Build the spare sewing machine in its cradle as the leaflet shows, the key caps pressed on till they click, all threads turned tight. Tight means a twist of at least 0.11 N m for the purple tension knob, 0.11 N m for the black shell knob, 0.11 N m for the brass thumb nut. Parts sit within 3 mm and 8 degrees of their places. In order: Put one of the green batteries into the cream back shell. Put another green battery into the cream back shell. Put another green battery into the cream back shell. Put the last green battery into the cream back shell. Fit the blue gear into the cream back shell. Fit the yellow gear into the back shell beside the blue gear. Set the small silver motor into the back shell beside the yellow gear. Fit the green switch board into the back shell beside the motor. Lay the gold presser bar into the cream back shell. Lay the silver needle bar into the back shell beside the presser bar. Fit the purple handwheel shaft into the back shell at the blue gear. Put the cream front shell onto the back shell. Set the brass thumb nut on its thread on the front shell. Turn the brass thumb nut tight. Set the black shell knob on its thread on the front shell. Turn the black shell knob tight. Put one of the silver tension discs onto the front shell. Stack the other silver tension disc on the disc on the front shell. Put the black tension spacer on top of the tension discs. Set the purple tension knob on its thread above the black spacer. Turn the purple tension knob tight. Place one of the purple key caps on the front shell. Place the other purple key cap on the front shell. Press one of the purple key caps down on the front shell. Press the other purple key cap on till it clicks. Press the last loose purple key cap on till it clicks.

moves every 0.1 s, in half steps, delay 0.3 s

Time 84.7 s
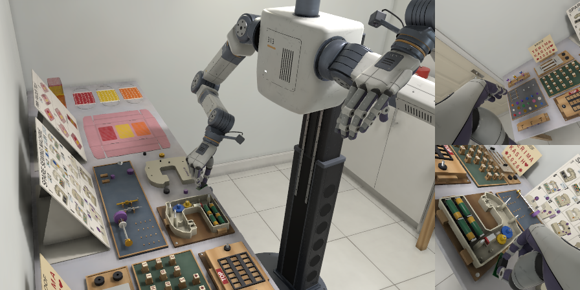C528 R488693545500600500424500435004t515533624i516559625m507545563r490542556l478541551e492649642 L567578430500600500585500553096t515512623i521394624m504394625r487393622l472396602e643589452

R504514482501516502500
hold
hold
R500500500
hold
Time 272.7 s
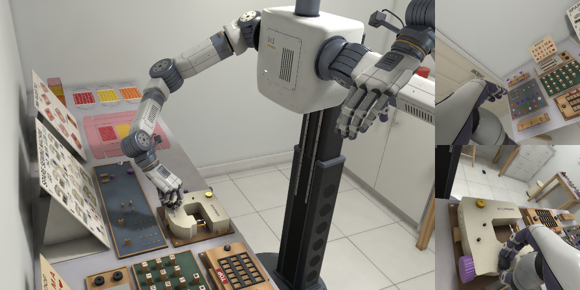C528 R464695518499600500593501462023t511527624i524565625m506566626r490541557l478541551e454618598 L566578430500600500585500553096t515512623i521394624m504394625r487393622l472396602e643589452

Rr500501504l500501503
Rl500500503
Rr500501503
R500496500r500500502
R500488500l501500501
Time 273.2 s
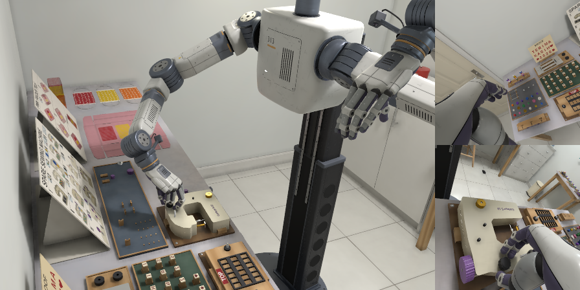C528 R464695518499600500593501462028t514525624i524568625m506569626r490541564l478540557e454618598 L567578430500600500585500553096t515512623i521394624m504394625r487393622l472396602e643589452

R500480500
R500478500t501500500l501500501
R500480500
R500486500
hold
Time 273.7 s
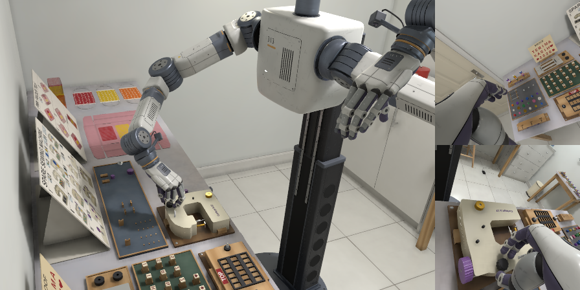C528 R464692519499600500593501462028t515525624i524568625m506569626r490541566l479539559e453617599 L567578430500600500585500553096t515512623i521394624m504394625r487393622l472396602e643589452

hold
hold
R492486515500514500500
R484472535500528500500e483478563
R472466559500546500500
R466472574500558500500
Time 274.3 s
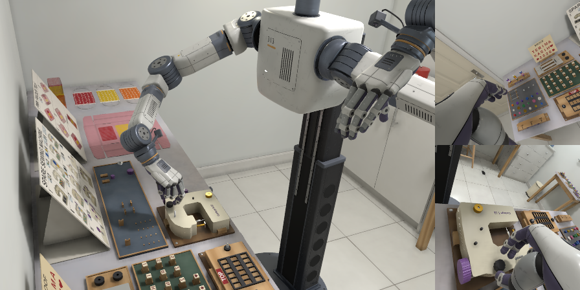C528 R464690519499600501592501461028t515525624i524568625m506569626r490541566l479539559e452615601 L567578430500600500585500553096t515512623i521394624m504394625r487393622l472396602e643589452

R461484585500574500500
R461494590499582498500
R458498593499586498500e524464634
R456498594500586500500
R455500597500588500500
